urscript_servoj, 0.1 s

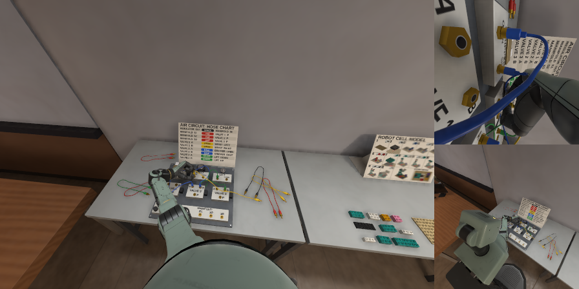R joints -37 36 40 -67 -78 31, 679 180 58, 3 -85 -53, 100 4 0, 0, tips 20 42 129, 25 67 132, 8 54 76, -14 51 68. Torso joints 755. Base. Head 3 44. Camera 111 4 889, 72 4 -70, 5 -100 0
servoj([-0.6527, 0.6310, 0.6947, -1.1666, -1.3691, 0.5347])
rq_move(255)
set_thumb([0.020, 0.042, 0.129])
set_index([0.025, 0.067, 0.132])
set_middle([0.008, 0.054, 0.076])
set_ring([-0.014, 0.051, 0.068])
set_torso([0.755])
set_base([0.000, 0.000, 0.0000])
set_head([0.0528, 0.7694])

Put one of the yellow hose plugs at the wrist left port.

servoj([-0.6517, 0.6592, 0.6128, -1.1738, -1.3475, 0.5786])
rq_move(254)
set_thumb([0.025, 0.062, 0.118])
set_index([0.028, 0.047, 0.119])
set_middle([0.008, 0.055, 0.077])
set_base([0.000, 0.000, -0.0001])
